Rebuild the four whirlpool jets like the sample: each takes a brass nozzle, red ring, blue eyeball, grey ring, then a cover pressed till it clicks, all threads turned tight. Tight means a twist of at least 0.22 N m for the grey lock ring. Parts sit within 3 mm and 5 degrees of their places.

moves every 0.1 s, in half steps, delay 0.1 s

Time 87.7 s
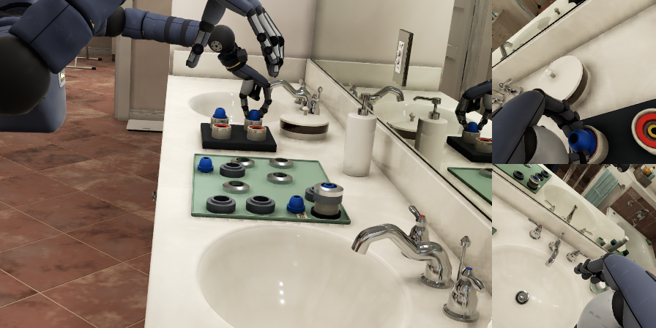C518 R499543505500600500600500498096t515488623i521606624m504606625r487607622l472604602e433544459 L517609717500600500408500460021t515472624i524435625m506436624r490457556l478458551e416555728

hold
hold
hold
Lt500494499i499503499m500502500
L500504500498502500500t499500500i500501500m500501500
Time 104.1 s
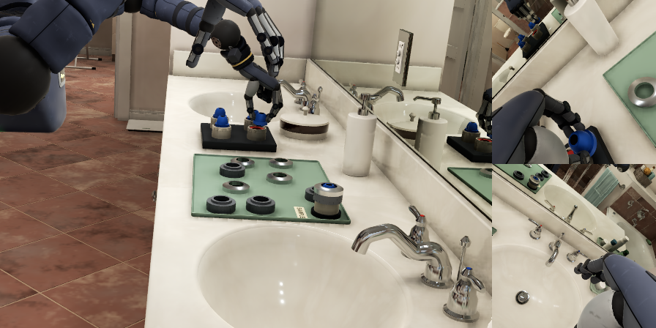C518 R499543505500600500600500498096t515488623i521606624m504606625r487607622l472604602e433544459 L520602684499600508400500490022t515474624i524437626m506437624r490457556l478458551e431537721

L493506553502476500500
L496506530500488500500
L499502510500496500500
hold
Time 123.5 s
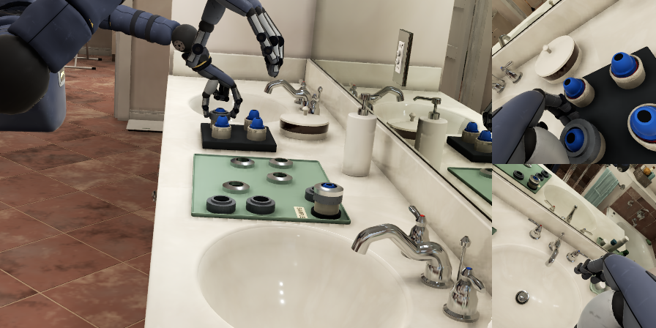C518 R499543505500600500600500498096t515488623i521606624m504606625r487607622l472604602e432544459 L494610715499600500409499458058t515490624i524417625m506416625r490460566l479460559e396549732

L502500500502384500500
L502498500502382500500e609496475
L500500498500382502500
L500500500500382502500e600500461
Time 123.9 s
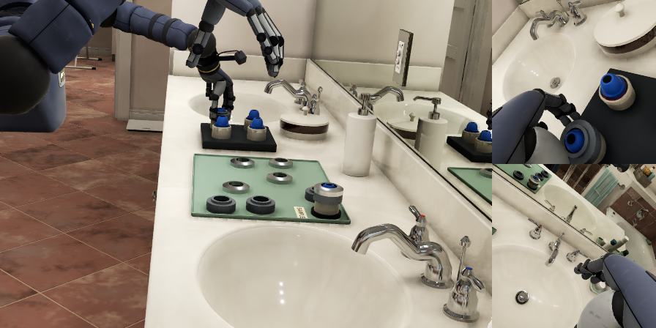C518 R499543505500600500600500498096t515488623i521606624m504606625r487607622l472604602e433544459 L494610715501600500469500405058t515490624i524417625m506416625r490460566l478461560e415549728

L498502500500412502500
L498498500502458502500
hold
L498500500
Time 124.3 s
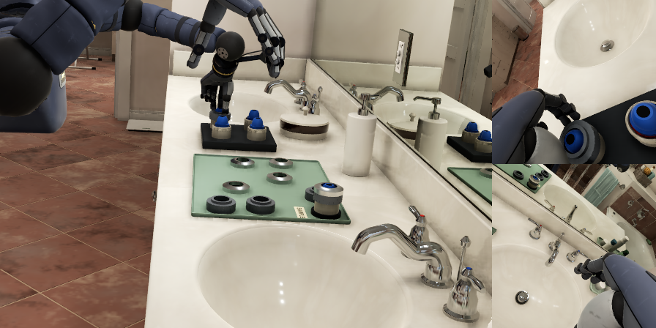C518 R500543505500600500600500498096t515488623i521606624m504606625r487607622l472604602e433545459 L494610715501600501530500404058t515490624i524417625m506416625r490460566l478461560e429549723

Lt500499500i499501500m500501500
Lt500495500i499505500m500505500
hold
L500500500498530500500t499500500i500505500m500505500
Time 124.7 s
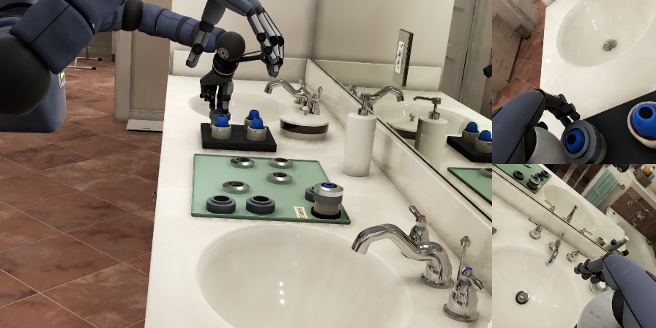C518 R499543505500600500600500498096t515488623i521606624m504606625r487607622l472604602e433545459 L494610715500600501530500405056t515489624i524418625m506418625r490460566l478461560e429549723

L500500500498576500500t500501500i501500500m500502500
L500500500500608500500t500495500i500503500m500502500l501500499
L498500500500616500500t501488499i500505500m500504499r500500497l501499498e404492535
L498500498500618500500t501484498i499507499m500507498l501499497
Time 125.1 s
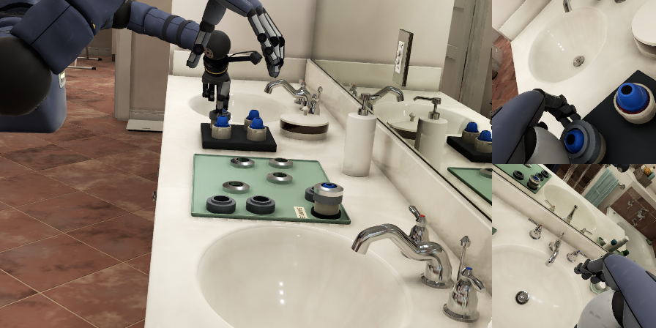C518 R499543505500600500600500498096t515488623i521606624m504606625r487607622l472604602e433545459 L494610715500600500483500401053t515489625i524420626m506421626r490460566l478461560e419549727

L500500498500618500500r500500497
L500500500498610500500t499485498i499509499m500509498r500500497l501500498
L500500500498596498500t499486498r500500497l500500498
L500500500498586498500l500500498
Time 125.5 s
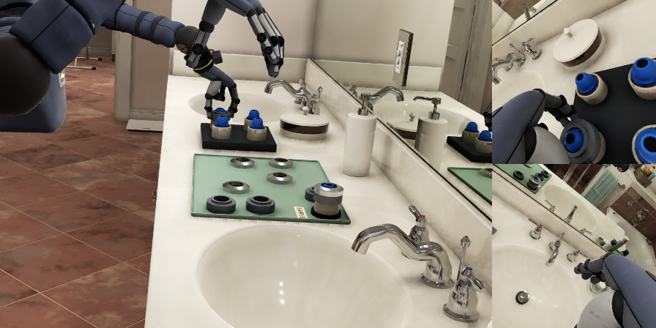C518 R499543505500600500600500498096t515488623i521606624m504606625r487607622l472604602e433544459 L494610715499600500415499448050t516486624i524421625m506421625r490460563l479460556e399548731

L500500500498578500500r500500497l500500498
L500500500498574500500
L500500500500572500500r500499497l500499498
L500500502500572500500
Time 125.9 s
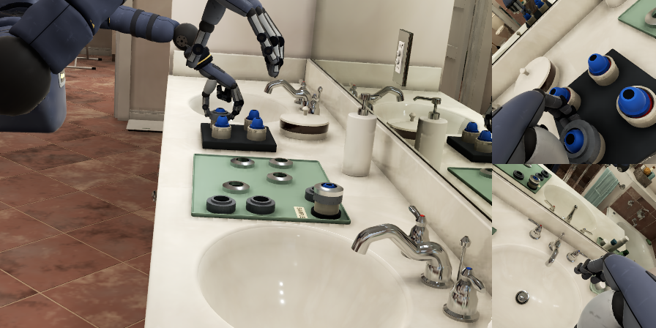C518 R499543505500600500600500498096t515488623i521606624m504606625r487607622l472604602e433544459 L494610715499600500400499505050t515487624i524422625m506421625r490460559l479460554e393549732

L498500502500574500500e526498500
L500500500500576500500r500499498l500499498
L500500502500584500500
L498500502500602500500
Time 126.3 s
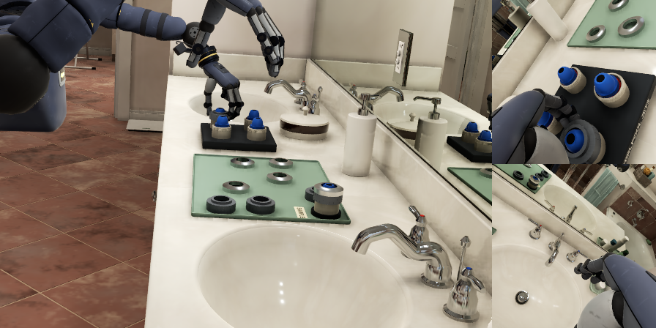C518 R499543505500600500600500498096t515488623i521606624m504606625r487607622l472604602e432544459 L494610715500600500417500556050t515487624i524422626m506421625r490459557l478459552e398549732

L498500500500614500500r500498499
L500500500500618500500
L500500500500620502500e619506458
Re502504500 L500500500502620502500
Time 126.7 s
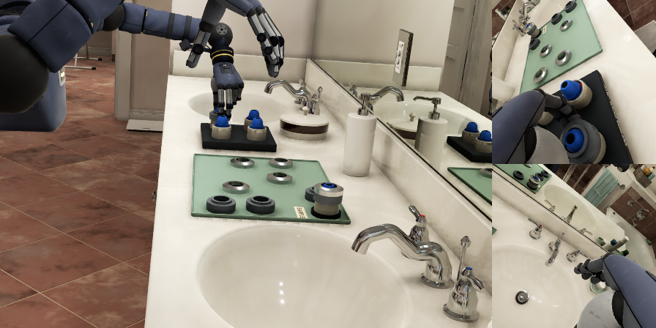C518 R499543505500600500600500498096t515488623i521606624m504606625r487607622l472604602e432544459 L494610715501600500481500598050t515487624i524422626m506421625r490457556l478459551e416552728

L500498500502596502500e585494457
Re502504500 L500498500502550502500
L500498500502516502500
hold
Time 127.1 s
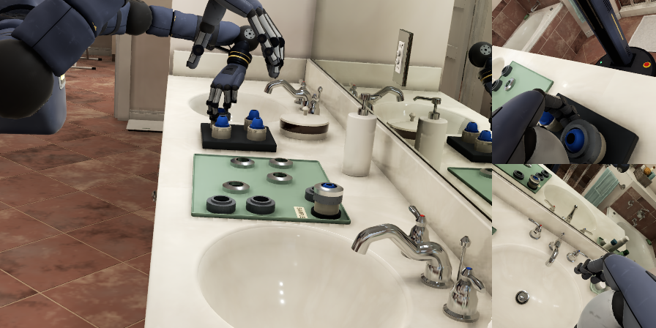C518 R500543505500600500600500498096t515488623i521606624m504606625r487607622l472604602e433545459 L494610715500600499545500590050t516487624i524422626m506421625r490457556l478459551e433551720

hold
Lt499492499i500504499m500505499
L500498500500492500500t500499500i500501500m500501500
L500500502500452500500t500501500i500499500m500499500
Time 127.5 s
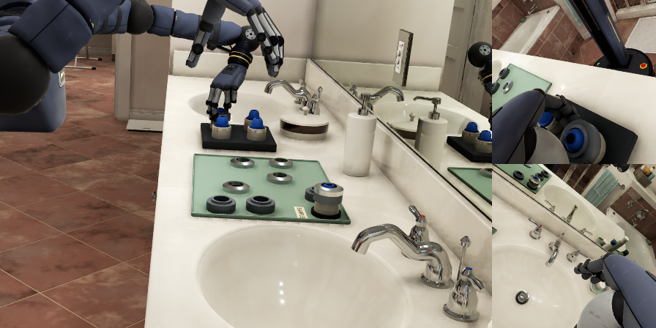C518 R499543505500600500600500498096t515488623i521606624m504606625r487607622l472604602e433544459 L494610715500600500546500589050t515487624i524422626m506421625r490457556l478459551e434551720

L500500502500408500500t501502500i500497500m500497500
L498500502500388500500t501503500i500497500m500496500
L498498502500382500500
L498498500500384500500t500501500i500497500r500501501l500501501e388486533
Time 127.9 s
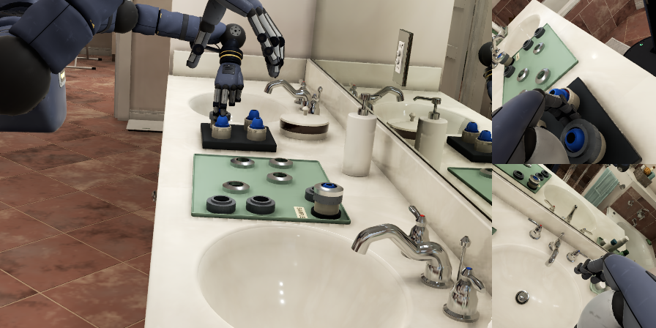C518 R499543505500600500600500498096t515488623i521606624m504606625r487607622l472604602e433544459 L494610715500600500492500600056t516489624i524419626m506419625r490457556l478459551e420551726

L500500498500388498500r500501502
L500500498500400498500i499499500
L500498500500414498500t499499500r500501506l501501505
L500500500500422498500r500501504l501501504
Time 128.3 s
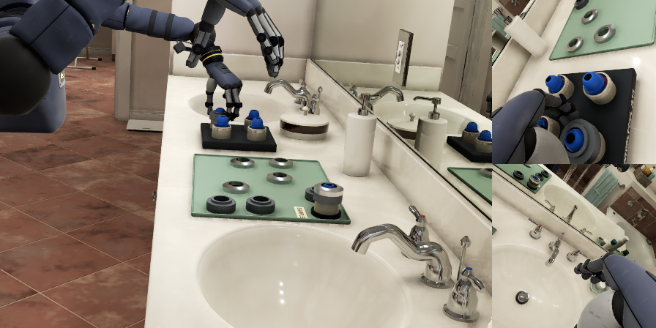C518 R499543505500600500600500498096t515488623i521606624m504606625r487607622l472604602e433544459 L494610715499600501422499563059t516491624i524416626m506417625r490458557l478459552e400549731

L500502500498426500500
L500500498498428500500r500502503l500500502
L500500498500428500500r500502503
L500500500500426500500r500501503l500500502
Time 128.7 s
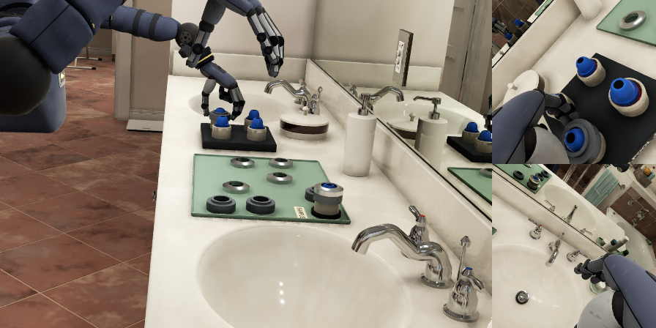C518 R499543505500600500600500498096t515488623i521606624m504606625r487607622l472604602e433544459 L494610715499600500401500512058t515490624i523417626m506417625r490459562l478461556e393549732

L500500502500420500500l500500502
L502500502502416500500r500499502
L502500500502406500500
L502500500500392500500l501500501
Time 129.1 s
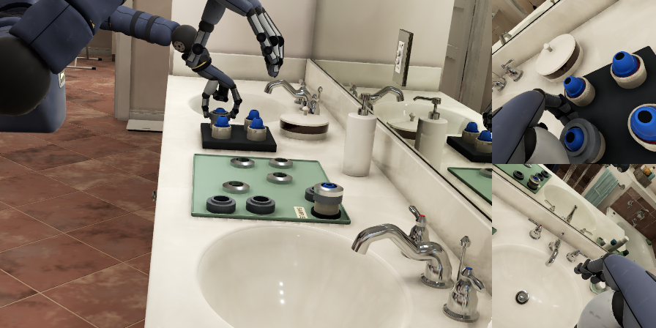C518 R499543505500600500600500498096t515488623i521606624m504606625r487607622l472604602e433544459 L494610715499600500410499456058t515490624i523417626m506417625r490460565l478461558e396549732

L502500500500384500500e599504482
L500500500500382502500e609498473
L500500500502380502500
L500500500502382502500e598506461
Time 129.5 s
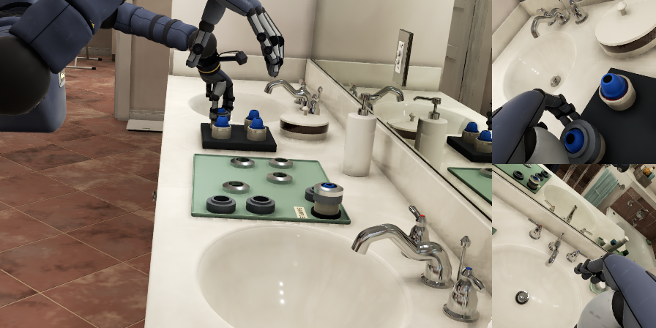C518 R499543505500600500600500498096t515488623i521606624m504606625r487607622l472604602e433544459 L494610715501600499471499404058t515490624i523417626m506417625r491460566l479461559e415550728

L498500498502416502500
L498500498500464502500
L498500500500492502500
hold
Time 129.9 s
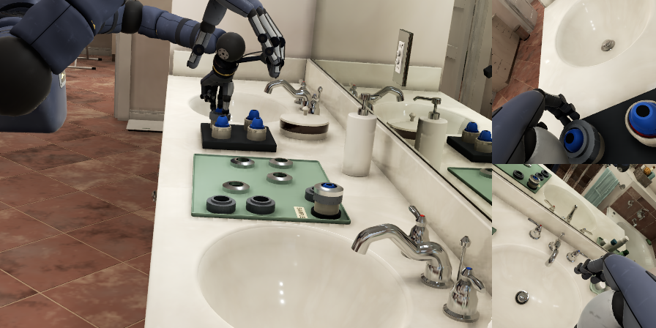C518 R500543505500600500600500498096t515488623i521606624m504606625r487607622l472604602e433544459 L494610715501600500530500405058t515490624i523417626m506417625r491460566l479461559e429551723

Lt500498500i500501500m500502500
Lt500495500i500505500m500505500
L500500500498502500500t500495500m500505500
L500500500498534500500t499500500i500505500m500505500
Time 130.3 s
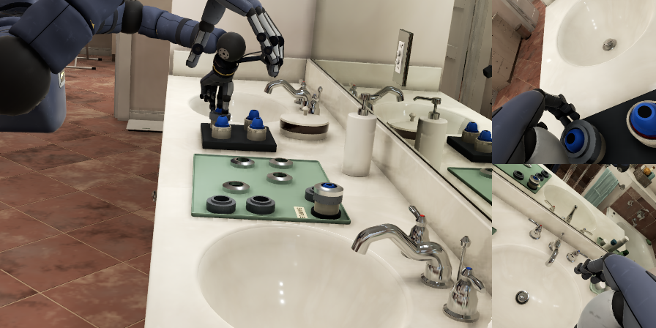C518 R499543505500600500600500498096t515488623i521606624m504606625r487607622l472604602e433544459 L494610715500600500530500405055t515489624i523418626m506419625r491460566l479461559e429551723

L500500502500580500500t500498500i500501500m500501500
L498500502500610500500t500492500i500503500m500503499r499500499l500500499e412486536
L498500500500618500500t501485498i500505499m500505498r500500497l500500497
L500500498500618500500t500484498i500506499m500506498
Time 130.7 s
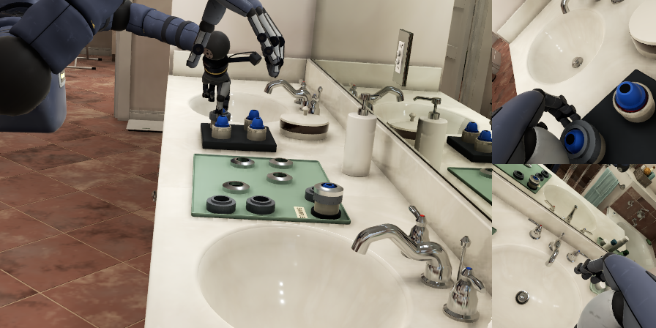C518 R499543505500600500600500498096t515488623i521606624m504606625r487607622l472604602e433544459 L494610715500600500481500402053t515488624i523420626m506421625r490460566l479461559e418550727

L500500500498616500500t500484498i499507499m500508499r500500497
L500500500498608498500i499508499m500508499r500500497l501499498
L500500500498594498500l501499498
L500500500498586498500r500500497l500499498
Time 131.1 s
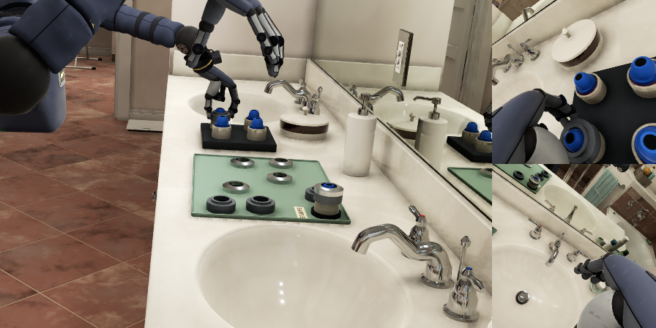C518 R499543505500600500600500498096t515488623i521606624m504606625r487607622l472604602e433544459 L494610715499600500414499449050t515486624i524420625m506421625r490460562l479460556e398549732

L500500500498580500500
L500500500500574498500r500500497l500500498
L500500500500572498500
L500500500500572500500r500499498l500499498
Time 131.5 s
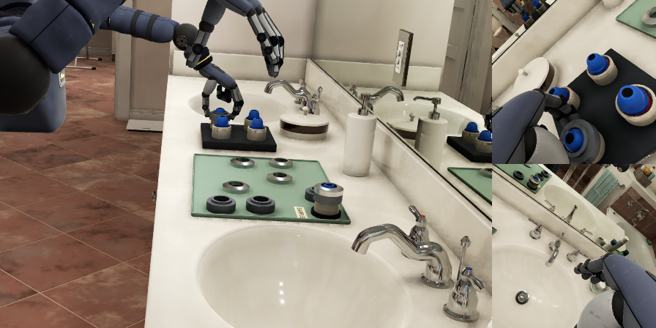C518 R499543505500600500600500498096t515488623i521606624m504606625r487607622l472604602e433544459 L494611715500600500400500506050t515486624i524421625m506421625r490460559l479459554e393549732

L500500500500574500500e530498500
L500500500500576500500
L500500500500586500500r499499499l500500499
L500500500500602500500
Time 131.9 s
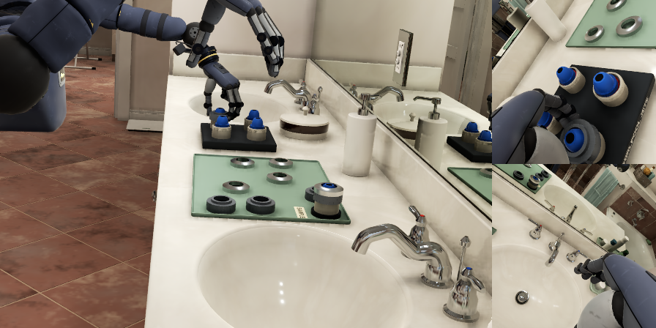C518 R499543505500600500600500498096t515488623i521606624m504606625r487607622l472604602e432544459 L494611715500600500418499557050t516486624i524420625m506421625r491459557l478458552e398549732

L500500500500614500500
L500500500500618500500t499485498r500499499
L500500498500620500500
L500500498500620500500e614496451
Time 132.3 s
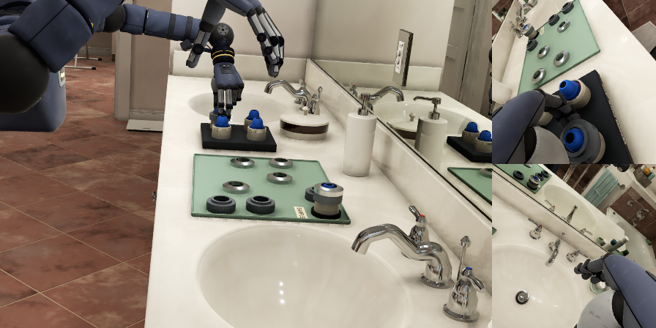C518 R499543505500600500600500498096t515488623i521606624m504606625r487607622l472604602e432544459 L494611715500600500484500599050t516486624i524420625m506421625r490458556l478459551e417553727

L500500500500592502500
L500498500502546502500
hold
hold
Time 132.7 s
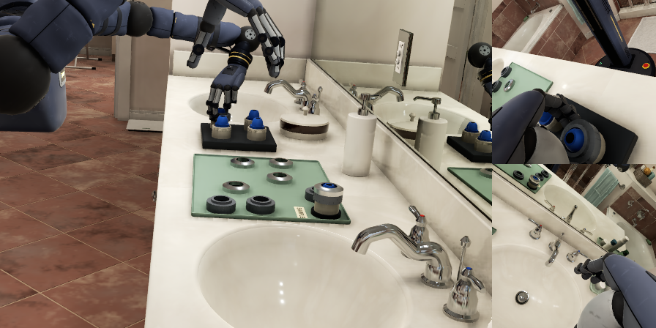C518 R500543505500600500600500498096t515488623i521606624m504606625r487607622l472604602e432544459 L494611715500600499545501589050t515486624i524421625m506421625r490458556l478459551e434552720

Lt499488499i499505500m501505499r500499500
L500500500500492500500t500496500i500502500m500502500r500499500
L500500500500452500500t500501500i500499500m500499500r500501500
L500500500502408500500t501502500i500498500m499498500r500501500
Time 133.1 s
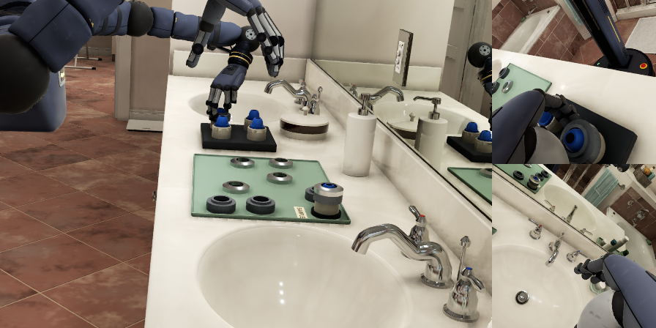C518 R499543505500600500600500498096t515488623i521606624m504606625r487607622l472604602e432544459 L494611715500600500544500590051t515487624i524420625m506421626r490457556l478459551e434552720

L498500502500386500500t501503500i500496500m500496500e392492548
L498500502500382498500
L498498500500384498500
L498498498500386498500r500502503l501502503
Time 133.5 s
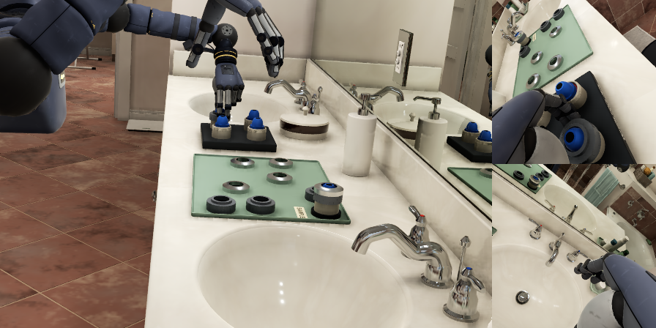C518 R499543505500600500600500498096t515488623i521606624m504606625r487607622l472604602e433545459 L494611715499600501471499596058t515490625i524417625m506418626r490458556l478459551e414551728

L500498498498400498500r500501506l501502505
L500498498498414498500r500501505l500501504
L500500500500422498500t499499500l500501502
L500500500500426498500r500500502l500500502
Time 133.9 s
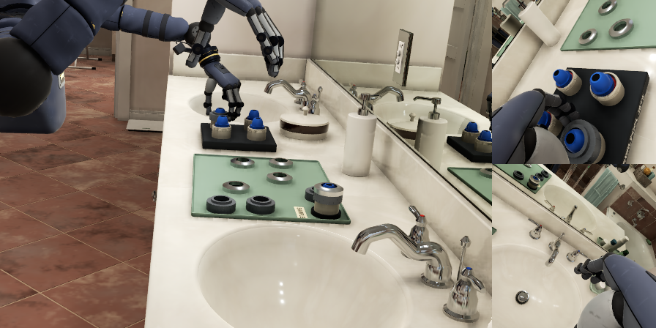C518 R499543505500600500600500498096t515488623i521606624m504606625r487607622l472604602e433545459 L494611715499600500414499551059t516490625i524416625m506417626r490459561l479461555e397550732

L500500500498428500500r500500502
L500500498498428500500e496494501
L500500500500426500500r500500502l500500502
L502498500500422500500r500500502
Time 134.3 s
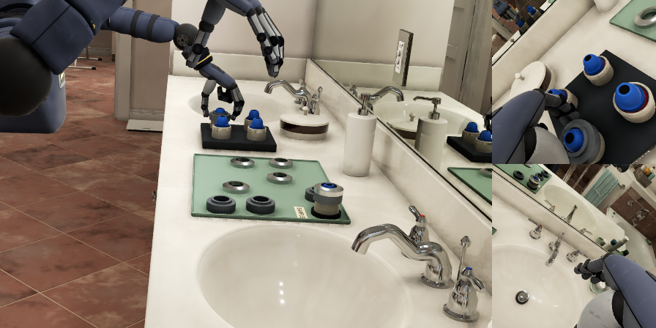C518 R499543505500600500600500498096t515488623i521606624m504606625r487607622l472604602e433545459 L494611715499600500400499499058t515490625i524416625m506417626r490460563l478461557e392549732

L502500502500420500500r500500502
L502500500502410500500l501500501
L500502500502394500500r500500501
L502500500500384500500
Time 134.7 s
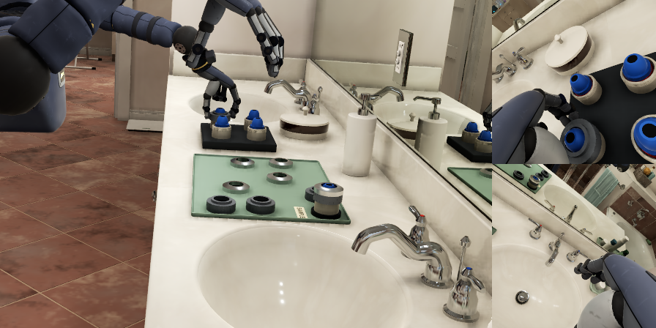C518 R499543505500600500600500498096t515488623i521606624m504606625r487607622l472604602e433544459 L494611715500600500418500442058t515490625i524416625m506417626r490460565l478461559e399550731

L502500502500380500500e607504474
L500500500500382502500
L500498500500382502500
L498500498499412504500e569508469
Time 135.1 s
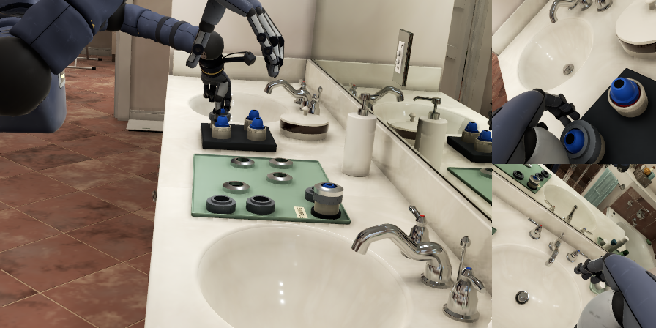C518 R499543505500600500600500498096t515488623i521606624m504606625r487607622l472604602e433545459 L494610715501600500491500400058t515490625i524416625m506417626r490460566l479461559e420551727

L498502498499458504500
hold
hold
Li500501500m500501500
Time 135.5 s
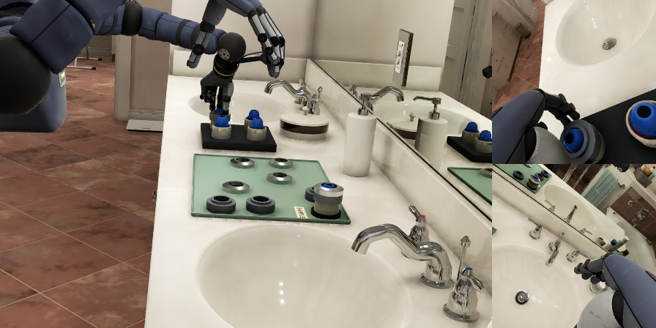C518 R499543505500600500600500498096t515488623i521606624m504606625r487607622l472604602e433544459 L494611715500600500531500405058t515490625i524416625m506417626r490460566l479461559e429552723

Lt500495500i500505500m500505500
L500500500500508500500
L500500500500544500500i500505500m500505500
L500500502500584500500t501500500i499500500m500501500
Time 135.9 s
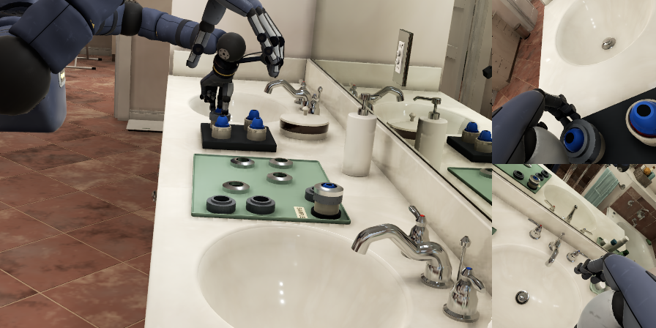C518 R499543505500600500600500498096t515488623i521606624m504606625r487607622l472604602e433544459 L494611715500600500528500404053t515488625i524420625m506420626r490460566l479461559e428552723

L498500502500604500500t500495500i500502500m500503499r500500499
L498500500500608498500t500488499i499505500m500505499r500500497l500500498e407486531
L500500500500608498500t499484498i500507499m500507498
L500500500498606500500r500500497l501500497
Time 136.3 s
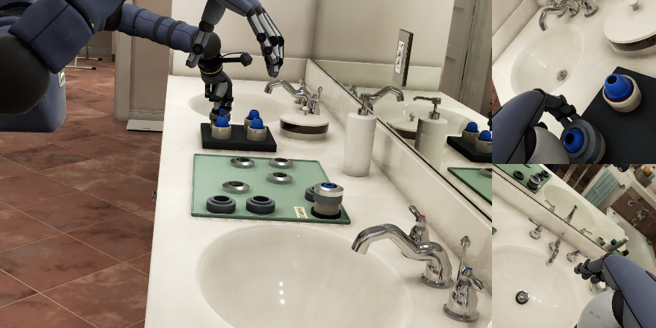C518 R499543505500600500600500498096t515488623i521606624m504606625r487607622l472604602e433544459 L494611715500600500460500408052t516487625i524421626m506421626r490460565l479461559e413550729

L498500500498602500500t499484498i500508499m500508498r500500497
L498500500498596498500l501499498
L500500500498588498500t500485498i499508499r500500497l500500498
L500500500500578500500l500500498
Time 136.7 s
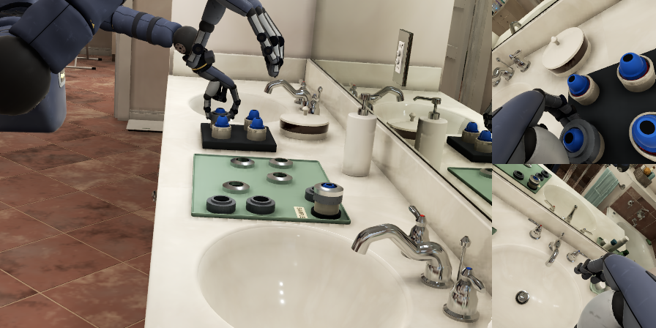C518 R499543505500600500600500498096t515488623i521606624m504606625r487607622l472604602e433544459 L494611715499600500408499461050t515486625i524421625m506421625r490460561l480461556e396550732

L500500502500572500500r500500497l500500498
L500500502498572500500
L500500502498572500500r499499498l500499498
L500500502500572500500
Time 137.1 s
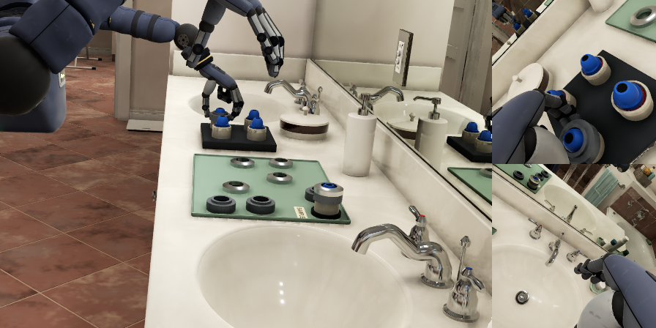C518 R499543505500600500600500498096t515488623i521606624m504606625r487607622l472604602e433544459 L494611715499600500401499516050t515486625i524421625m506421625r491460558l479460553e393550732

L500500500500576500500e538500499
L500500500500582500500t499485498r500499499l500499499
L500498500500590500500
L500500500500598500500
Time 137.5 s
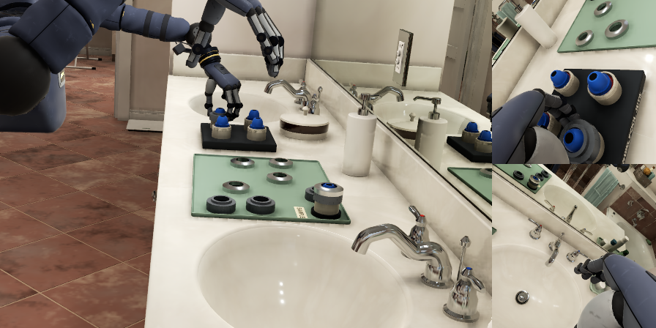C518 R499543505500600500600500498096t515488623i521606624m504606625r487607622l472604602e433544459 L494611715499600500425499566050t515486625i524421625m506421625r490459557l479459552e400550731

L500500500500606500500r500499499e596508477
L500500500500608500500
L500498500500596500500
L500498498500556502500
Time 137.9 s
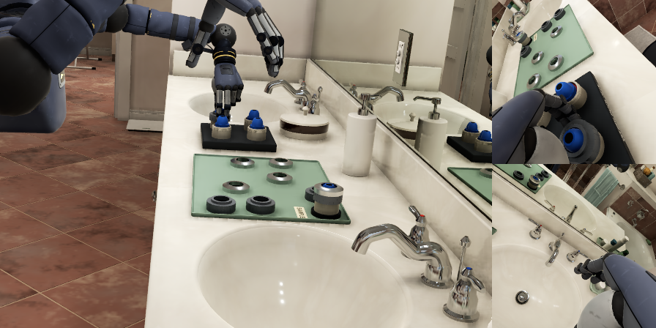C518 R499543505500600500600500498096t515488623i521606624m504606625r487607622l472604602e433545459 L494611715500600500490500600050t515486625i524421625m506421625r490458556l478459551e419552727

hold
hold
hold
hold
